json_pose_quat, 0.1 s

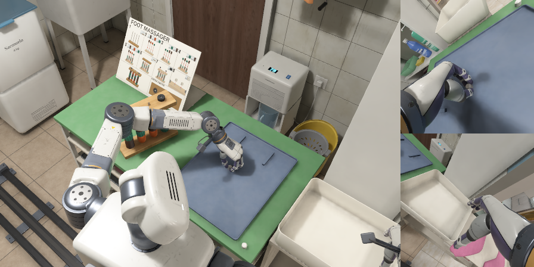R 355 -518 272, 0 0 -100, 100 0 0, 96, tips 15 -12 123, 21 106 124, 4 106 125, -13 107 122, -28 104 102. L 577 18 20, 0 0 -100, -5 100 0, 9, tips 15 -35 124, 24 -58 125, 6 -60 125, -10 -40 63, -21 -39 57. Base. Camera -203 -269 1186, 57 31 -76, 48 -88 0
{"right": {"position": [0.355, -0.518, 0.272], "rotation": [0.000, -0.707, -0.707, 0.000], "gripper": 0.096, "thumb": [0.015, -0.012, 0.123], "index": [0.021, 0.106, 0.124], "middle": [0.004, 0.106, 0.125], "ring": [-0.013, 0.107, 0.122], "little": [-0.028, 0.104, 0.102]}, "left": {"position": [0.577, 0.018, 0.020], "rotation": [0.001, 0.024, -1.000, -0.002], "gripper": 0.009, "thumb": [0.015, -0.035, 0.124], "index": [0.024, -0.058, 0.125], "middle": [0.006, -0.060, 0.125], "ring": [-0.010, -0.040, 0.063], "little": [-0.021, -0.039, 0.057]}, "base": [0.000, 0.000, 0.000]}

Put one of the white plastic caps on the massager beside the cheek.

{"right": {"position": [0.354, -0.518, 0.272]}, "left": {"position": [0.577, 0.020, 0.043], "gripper": 0.000, "thumb": [0.017, -0.050, 0.120], "index": [0.022, -0.050, 0.123], "middle": [0.005, -0.053, 0.121], "ring": [-0.010, -0.040, 0.060], "little": [-0.020, -0.039, 0.055]}}
